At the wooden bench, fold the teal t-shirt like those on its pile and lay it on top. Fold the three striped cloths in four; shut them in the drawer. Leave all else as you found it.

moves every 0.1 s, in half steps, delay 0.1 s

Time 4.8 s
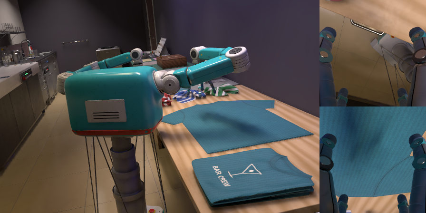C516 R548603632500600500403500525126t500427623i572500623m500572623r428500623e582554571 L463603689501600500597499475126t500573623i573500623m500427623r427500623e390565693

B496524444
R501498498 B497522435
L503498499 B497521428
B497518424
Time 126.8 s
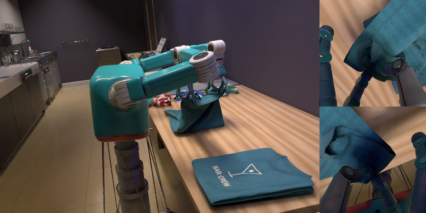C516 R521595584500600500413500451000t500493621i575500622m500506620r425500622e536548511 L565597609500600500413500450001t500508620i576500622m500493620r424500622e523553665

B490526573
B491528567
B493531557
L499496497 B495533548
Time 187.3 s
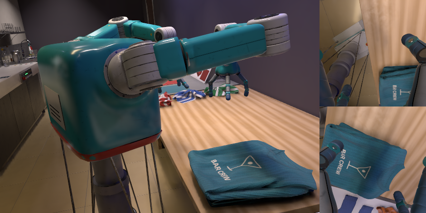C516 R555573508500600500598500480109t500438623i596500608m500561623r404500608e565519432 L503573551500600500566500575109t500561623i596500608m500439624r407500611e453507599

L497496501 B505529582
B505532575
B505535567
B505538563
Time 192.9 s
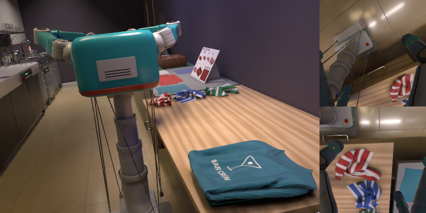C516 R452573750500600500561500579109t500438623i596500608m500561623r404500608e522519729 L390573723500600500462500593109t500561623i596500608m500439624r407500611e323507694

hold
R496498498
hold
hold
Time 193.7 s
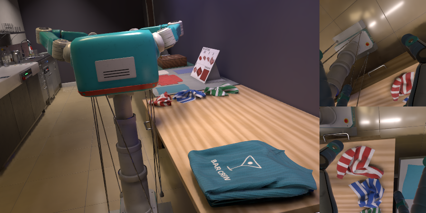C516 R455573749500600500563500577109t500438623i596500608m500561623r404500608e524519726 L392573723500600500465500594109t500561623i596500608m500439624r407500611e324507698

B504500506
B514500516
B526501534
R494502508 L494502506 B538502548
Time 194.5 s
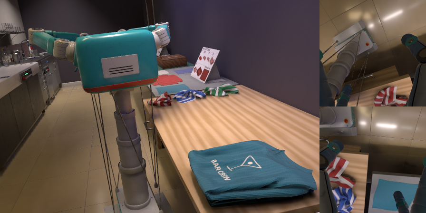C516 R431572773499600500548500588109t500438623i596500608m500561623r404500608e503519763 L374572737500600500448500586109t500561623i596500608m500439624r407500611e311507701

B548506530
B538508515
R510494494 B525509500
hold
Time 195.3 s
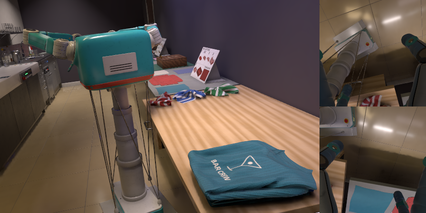C516 R410572794500600500537500593109t500438623i596500608m500561623r404500608e483519793 L357572751500600500439500579109t500561623i596500608m500439624r407500611e300507707

B501507475
B501506471
B501505466
L500498500 B502504460
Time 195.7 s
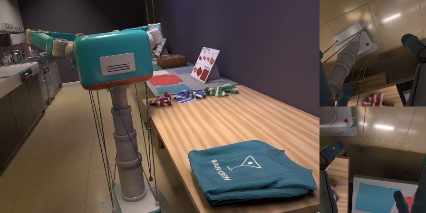C516 R419572795500600500545500589109t500438623i596500608m500561623r404500608e490519788 L363572756500600500445500584109t500561623i596500608m500439624r407500611e302507716

R502498501 B502503455
B501501448
B501499444
R502498496 B501497442
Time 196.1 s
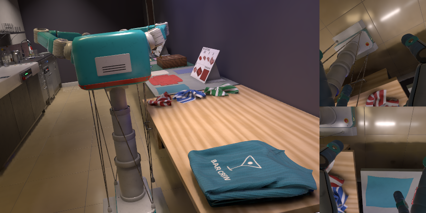C516 R432573795500600500556500583109t500438623i596500608m500561623r404500608e503519778 L371573764500600500456500590109t500561623i596500608m500439624r407500611e306507733

B501495438
L502498501 B501493433
B501491430
B501488428
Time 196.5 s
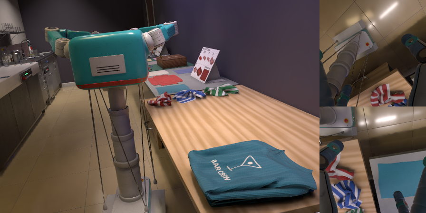C516 R451573791500600500570500571109t500438623i596500608m500561623r404500608e519519762 L386573772500600500473500596109t500561623i596500608m500439624r407500611e317507754

B501486426
L501498498 B501483426
B501480424
R501496498 B502478420
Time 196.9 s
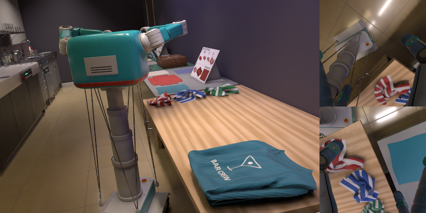C516 R476573782500600500586500551109t500438623i596500608m500561623r404500608e532519739 L408573779500600500499500600109t500561623i596500608m500439624r407500611e334507777

L501498498 B503475416
B505472419
L502498501 B505469424
B505466432
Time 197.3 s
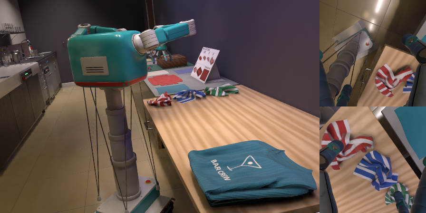C516 R501573764500600500597500525109t500438623i596500608m500561623r404500608e542519708 L435573781500600500527500596109t500561623i596500608m500439624r407500611e361507799

B504463437
B503460438
B503457439
B503454440
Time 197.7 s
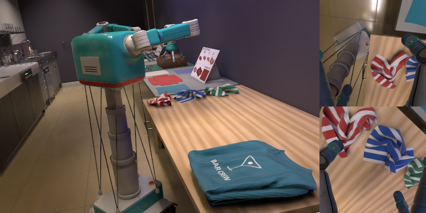C516 R518573745500600500600500500109t500438623i596500608m500561623r404500608e544519679 L459573778500600500550500586109t500561623i596500608m500439624r407500611e393507814

B503452443
R500498500 B502449445
B502446448
B501444451
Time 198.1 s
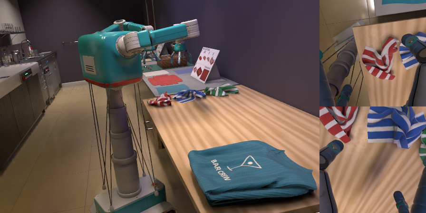C516 R530573724500600500597500476109t500438623i596500608m500561623r404500608e540519654 L480573770500600500569500572109t500561623i596500608m500439624r407500611e425507820

B501441454
L498498499 B501438457
B500436461
B499434465
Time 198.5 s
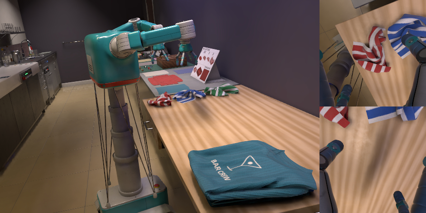C516 R536572707500600500592500460109t500438623i596500608m500561623r404500608e532519633 L495573761500600500581500559109t500561623i596500608m500439624r407500611e454507819

B499431470
B499429475
B498427479
B498426483
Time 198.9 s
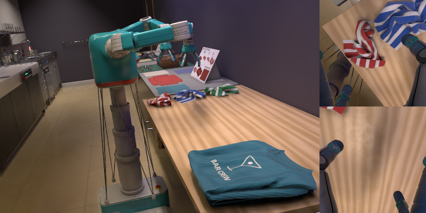C516 R540573689500600500583500444109t500438623i596500608m500561623r404500608e524519619 L508573750500600500590500544109t500561623i596500608m500439624r407500611e476507815

B498424489
B497422495
B497422494
B496424468
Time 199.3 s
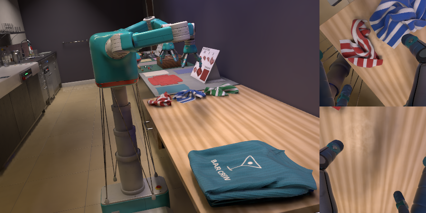C516 R540573688500600501582501443109t500438623i596500608m500561623r404500608e522519616 L510573749499600500590501543109t500561623i596500608m500439624r407500611e481507814

B498424463
B501423475
hold
hold
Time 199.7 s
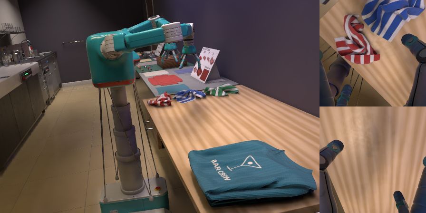C516 R539573675500600501576500434109t500438623i596500608m500561623r404500608e513519608 L515573739500600500595500533109t500561623i596500608m500439624r407500611e492507808

R494494508 L492496507
R492494503
hold
R506502494
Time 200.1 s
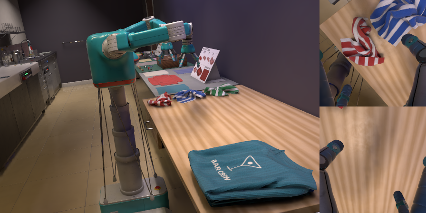C516 R537572683500600500580500440109t500438623i596500608m500561623r404500608e519519614 L510572745500600500592500539109t500561623i596500608m500439624r407500611e482507812

L505500498
L500498504
hold
R492494503t500501500m500499500 L492496503t500499500m500501500 B500501492
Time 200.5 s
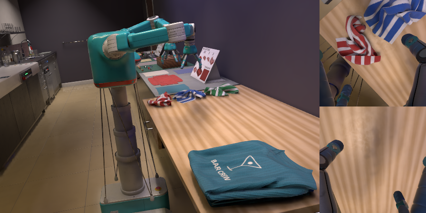C516 R540573683500600501580501440109t500438623i596500608m500561623r404500608e516519609 L512573744499600500592501539109t500561623i596500608m500439624r407500611e488507809

R490502493500510500500 L493502487500510500500t500497500m500504500r497500498
R489514487502520501500t500504500m500498500 L496512478502520501500t500499500m500500499
R472518531500520500500t500505501m500495501 L477520508500522500500t500497500m500503500
R463518562498524499500t500501500m500499500 L453526529498526499500t500492501i498500502m500512501r500500499
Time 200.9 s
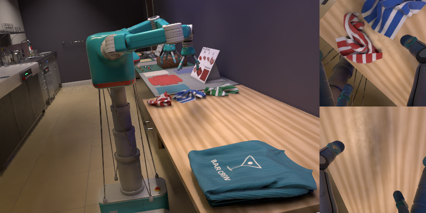C516 R536575676500600501571501430106t500441623i596500608m500560623r404500608e514519606 L512575738499600501597500526106t500559623i596500608m500440623r405500610e490508807

R458524559500528500500t500503500m500496500 L447528519500530500500t500500499i500500499m500501500r499500499
R461532543500530500500m500497499 L454532505500534500500t500498499m500503499
R463536539500532500500t500503500 L459536505500536500500t500499499m500502499
R461534545500532500500t500503500m500496500 L458538512500536500500t500495500
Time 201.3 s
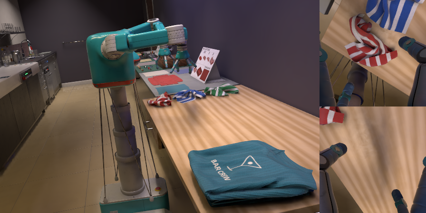C516 R529581688501600500555500416098t500444623i596500608m500555623r404500608e517522615 L503582742500600500600500502097t500556623i594500610m500446623r404500608e489512811

R459534539500534500500t500503500m500495500 L455540508500536500500i503500498m500505500
R463536532500534500500m500495500 L458540503500536500500t500494500m500505500
R468538531500534500500t500503500m500495500 L462542503500536500500t500491500m500505500
R471538530499534502500t500505500m500495500 L463542505500536500500t500491500m500505500e504524502
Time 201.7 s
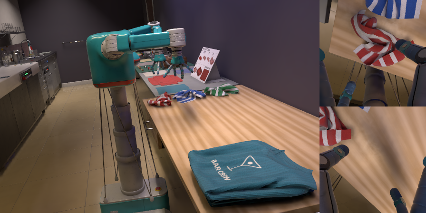C516 R521590697501600500532500405090t500447623i596500608m500551623r404500608e518527623 L494591743500600500597500475086t500550623i595500609m500451623r404500608e489517813

R469540529502534501500t500503500m500495500 L463542505500538500500t500493500m500505500e505526496
R468542526500534500500t500505500m500495500 L462544503500538500500t500494500m500505500e504532500
R472542524500534500500t500507500m500495500e499518520 L463546501500536500500m500505500e505534496
R474540523500534500500t500505500i499500501m500490499r501500501e496528525 L467546503498536499500t500496500m500507500e506536497
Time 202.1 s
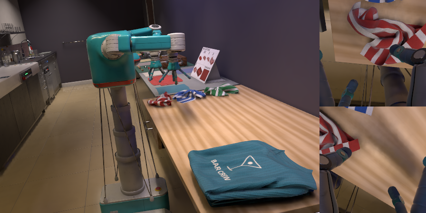C516 R515599703500600500506500400079t500452623i596500608m500545623r404500608e518533630 L486601744500600500586500449071t500541623i596500609m500456623r404500608e489523813

R476542519500532500500t500498500i500500499m500498500r501500500 L467548503498536499500t500495500m500505500e504534497
R476546519500528500500t500505500i500500499m500495500 L467550503496536498500t500495500m500507500
R479548518500528500500t500505500i501500499m500496501 L469552504496536495500t500495500
R480550517500528500500t500507500m500495500r498500498 L471554503496536495500t500495500m500507500
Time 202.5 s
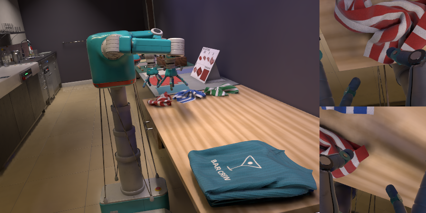C516 R510610707500600500483500401069t500457623i595500608m500539623r407500611e517540636 L479613745501600498569498427059t500535623i596500608m500463623r404500608e490531812

R484548514500524500500t500505500m500495500 L472552501495532497500t500495500
R485544510500522500500t500505500m500496500 L475548500496530498500t500495500m500505500
R489534508500518500500t500506500 L481538501496524498500t500495500m500505500e497526496
R491524504500512500500t500505499i499500501m500494499 L488526501496516498500t500499500m500502500
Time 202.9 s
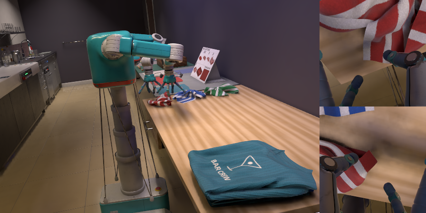C516 R507620710500600500465500406057t500464623i597500608m500534623r407500611e515547640 L473624745503600495549494413047t500529623i596500608m500469623r404500608e489541813

R495512502500506500500t500502500m500499500 L493512501499508497500t500492497i498500502m500513496r502500502
Rt500501500 Lt500499500i500500499m500502500r500500501
L498498499500500500500t500493498i498500502m500510497r502500502
Lt500503502i500500499m500497502r500500499
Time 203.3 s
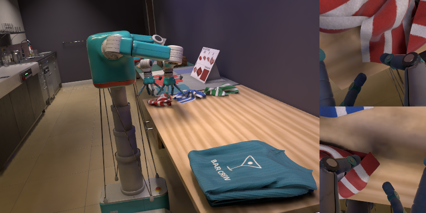C516 R506623711500600500462500408051t500467623i596500609m500532623r407500611e514550641 L472627745504600494544493411034t500524622i596500609m500477621r404500609e489543812

L500498500t500503501i502500498
R498502499 L500502500r498500498
R497508501 L500508500
R496514503 L499514497i503500497
